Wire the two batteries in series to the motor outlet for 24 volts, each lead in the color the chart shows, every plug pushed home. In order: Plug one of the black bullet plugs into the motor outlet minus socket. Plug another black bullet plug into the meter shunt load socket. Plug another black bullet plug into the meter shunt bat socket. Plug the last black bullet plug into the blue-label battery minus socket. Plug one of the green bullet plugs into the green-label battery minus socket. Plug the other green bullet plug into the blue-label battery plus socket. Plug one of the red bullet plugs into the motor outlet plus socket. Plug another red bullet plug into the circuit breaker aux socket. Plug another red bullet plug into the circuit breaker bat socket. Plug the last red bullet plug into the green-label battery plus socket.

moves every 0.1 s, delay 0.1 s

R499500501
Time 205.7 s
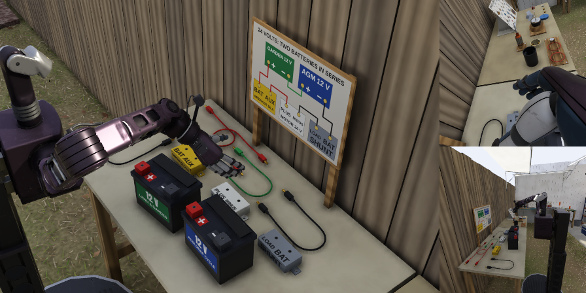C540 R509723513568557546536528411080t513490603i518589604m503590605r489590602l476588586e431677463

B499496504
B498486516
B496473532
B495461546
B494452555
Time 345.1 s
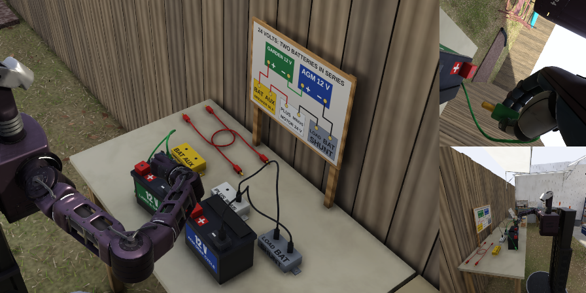C540 R464753538515534593401500516012t512527604i520550605m505551605r491536547l482535543e454728436

hold
hold
hold
hold
hold
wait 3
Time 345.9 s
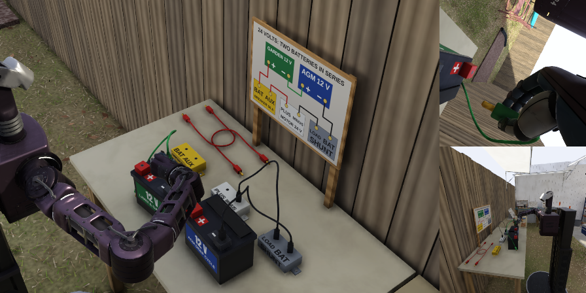C540 R464753538515534593401500516012t513527604i520551605m505551605r491536547l482535543e454728436

hold
hold
hold
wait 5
Rm499489494
hold
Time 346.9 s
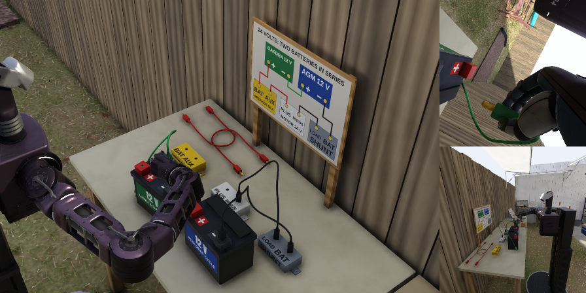C540 R464753538515534593401500516012t513527604i520551605m505551605r491536547l482535543e454728436

hold
hold
Rt502521492m500490495
hold
hold
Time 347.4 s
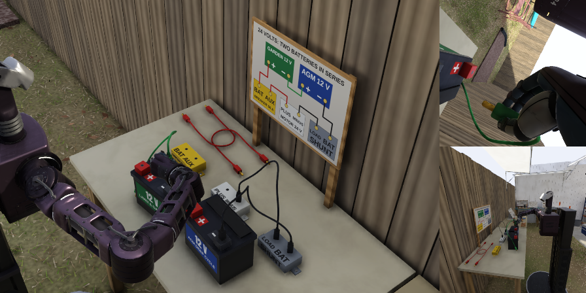C540 R464753538515534593401500516012t513526604i520551605m504551604r491536547l482535543e454728436

hold
hold
hold
hold
hold
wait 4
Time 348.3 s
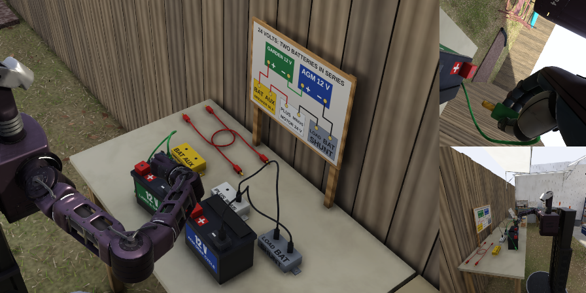C540 R464753538515534593401500516012t513526604i520551605m505551604r491536547l482535543e454728436

hold
hold
hold
hold
hold
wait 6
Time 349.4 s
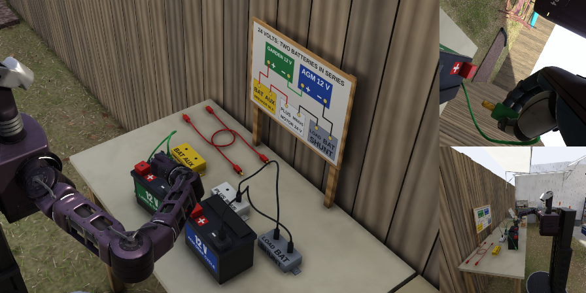C540 R464753538515534593401500516012t513526604i520551605m505551604r491536547l482535543e454728436

hold
hold
Rt501521492m500491496
hold
hold
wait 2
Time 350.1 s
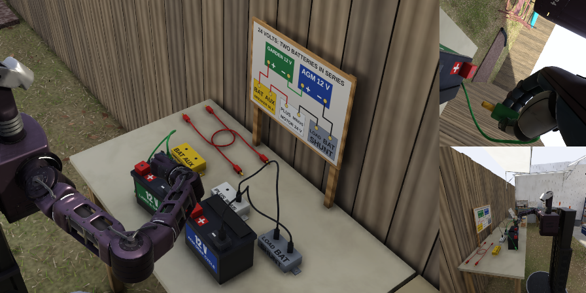C540 R464753538515534593401500516012t512526604i520550605m505551605r491536547l482535543e454728436

hold
hold
hold
hold
hold
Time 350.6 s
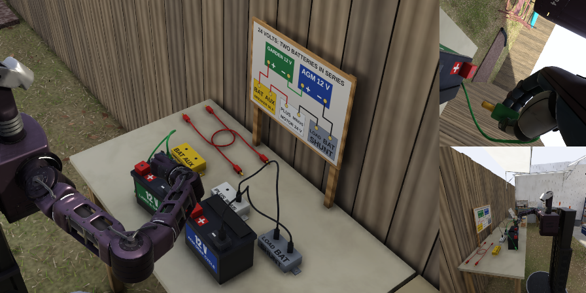C540 R464753538515534593401500516012t512527604i520550605m506551605r491536547l482535543e454728436

hold
hold
hold
hold
hold
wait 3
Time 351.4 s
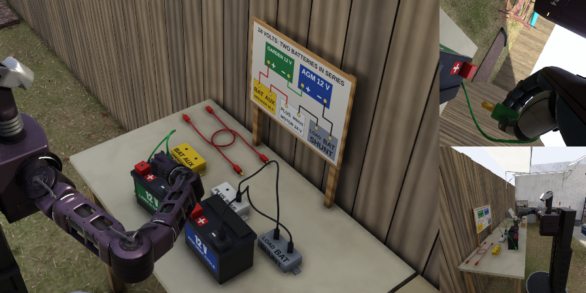C540 R464753538515534593401500516012t512527604i520550605m506551605r491536547l482535543e454728436

hold
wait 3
Rt503521492i499490497m499489495
hold
hold
hold
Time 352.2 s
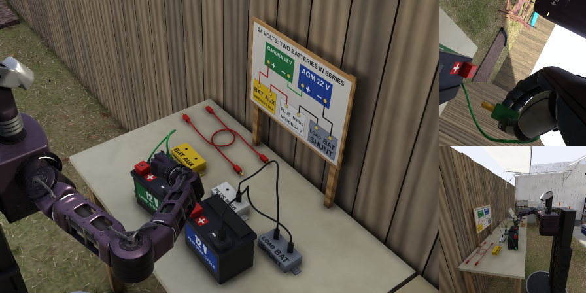C540 R464753538515534593401500516012t512527604i520550605m505551605r491536547l482535543e454728436

hold
hold
hold
hold
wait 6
Rt504521492i498490496
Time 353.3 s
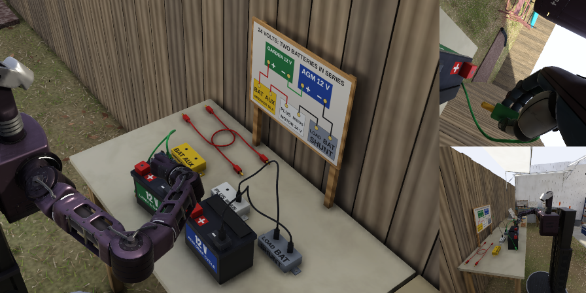C540 R464753538515534593401500516012t512527604i520550605m505551605r491536547l482535543e454728436

hold
hold
hold
hold
hold
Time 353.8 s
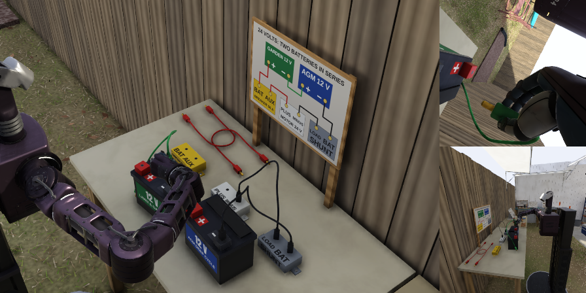C540 R464753538515534593401500516012t513526604i520550605m505551605r491536547l482535543e454728436

R499510501
R499520501501500501500
R499527502502500502500
R500528502502500502500
R499528501502501502500
R499527501502501502500
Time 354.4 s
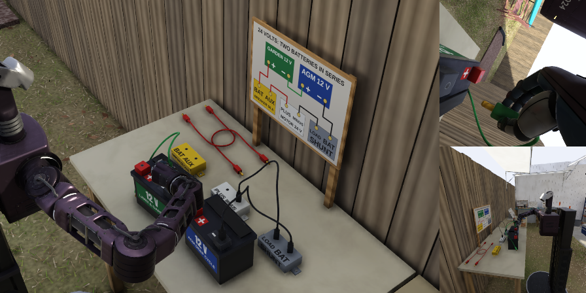C540 R464761539514532594401498515012t513526604i520550605m505551605r491536547l482535543e455729437

R499523501502500502500
R499519501502500501500
R499513501
R499509500
R499507500
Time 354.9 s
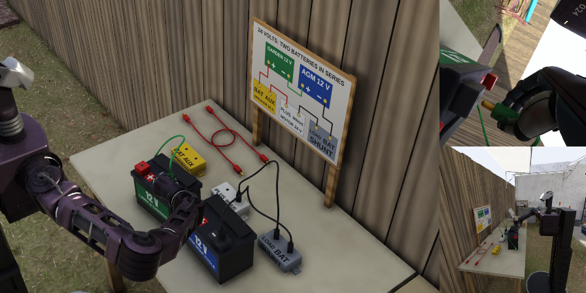C540 R464772539514529595401495516012t513526604i520551605m505551605r491536547l482535543e457732439

R499506501
R499504501
hold
hold
hold
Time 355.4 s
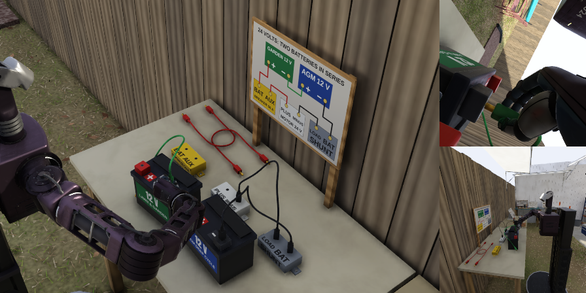C540 R464774539514529595401495516011t513526604i520550605m505551605r491536547l482535543e457732440

R501503502t505530485i497485494m499486492
R501506502t506534482i497483493m499484491
R502508502t506535481i497482492m499482490
R502510502
R502510502
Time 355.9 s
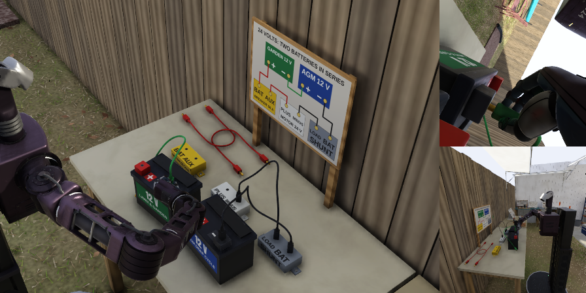C540 R465776539514529595401495516011t513527604i522550605m504551605r491536547l482535543e458732441

R503511502
R504512502
R505512502t507536481i492484493m498483491
R504512502
R503509502
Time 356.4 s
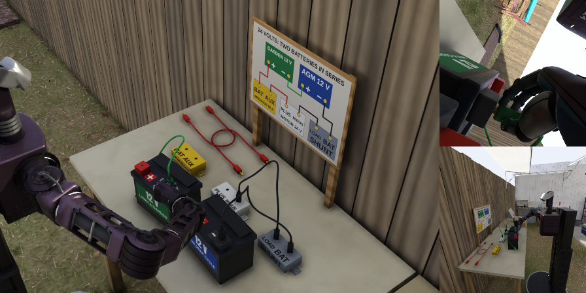C540 R464777539513528595401494515010t508527604i525548605m505551605r491536547l482535543e459733442

R502503502
R501500501
R501499501499500500500
hold
hold
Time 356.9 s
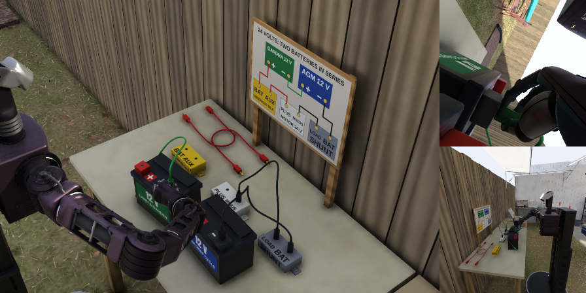C540 R464778539513529595401495516011t508527604i523549605m501551604r491536547l482535543e458733441

R500499501t506528488i495486494m504486493
R499498501t502510497i498495498m502496498
Rt500499500i500501500m499501500
Rt499497500i501503500m496503500
Rt499495500i501505500m497504500
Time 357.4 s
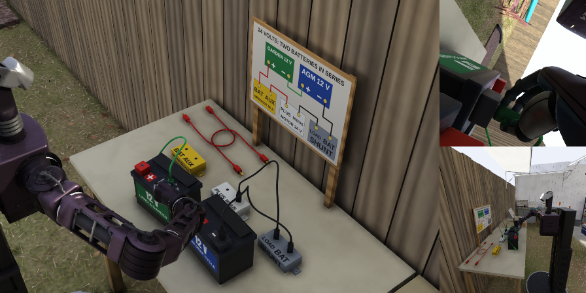C540 R464778539513530595401495516013t509526604i523551605m503552605r491536547l482535543e458733441

R499498498t502486500i500515500m499515500r500500503l500499503
R496495483499501500500t503488500i499513500m502514500r500499503
R494493467497504499500t503493500i498508500m504507500r500498506l501498505
R493491464494508497500t502499500i497502500r500499503l500500503
R494491472491512495500m503498500r500500503
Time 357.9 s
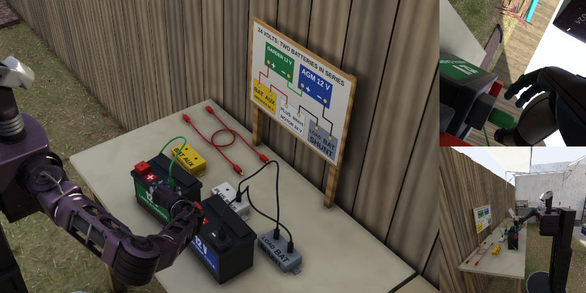C540 R464776533515531594402495518040t511513604i522565605m502566605r491535550l482534546e453733435

R498492483489515495500r500500502l500500501
R502492489489516495500l500500501
R507492493489516495500r500500502
R510491497489515494500l501500501
R514491502489515495500r500500501
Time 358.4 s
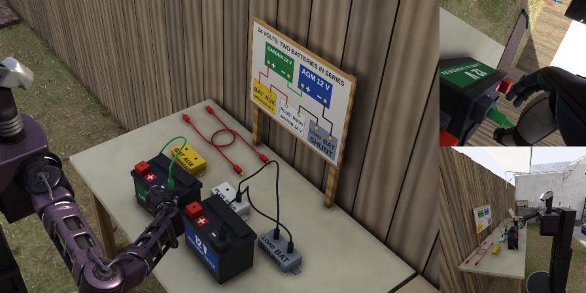C540 R464773523539543581409508540038t512514604i520565606m505564605r491534554l481534548e438735423

R516491505490514495500
R516492507493511496500l500499501
R514493507495508497500
R509496505497505499500
R504498503
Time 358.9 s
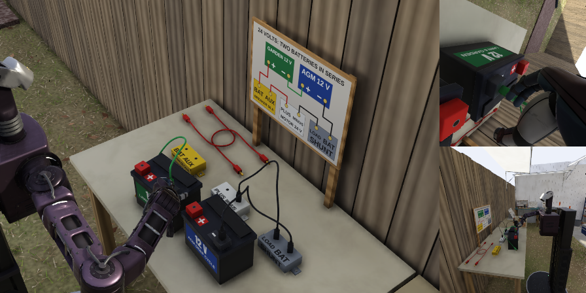C540 R472769524557550565419521555038t512514604i520565606m505564605r491534555l482533550e440733424

hold
hold
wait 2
R499501501
hold
R499501501
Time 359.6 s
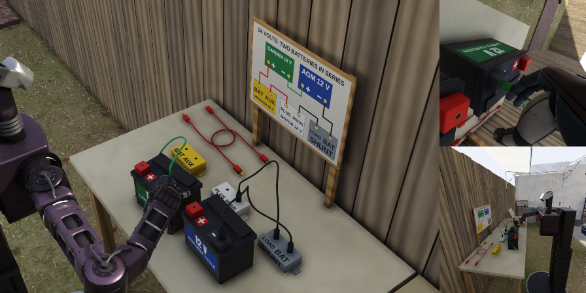C540 R473769524559551563420522556038t512514604i520565606m505564605r491534555l482533550e441733425

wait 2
R499498501
R499493501e500493500
R499485501e500484500
R499478501e500477500
R499472501e499476500
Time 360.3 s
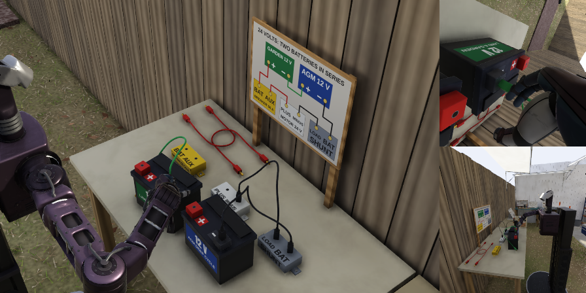C540 R473766524559551563420522556038t512514604i520565606m505564605r491534555l482533550e440730425

R500471501e499476500
R500472501e500476500
R500476501e500476500
R499478502e500477500
R499478502e500478500
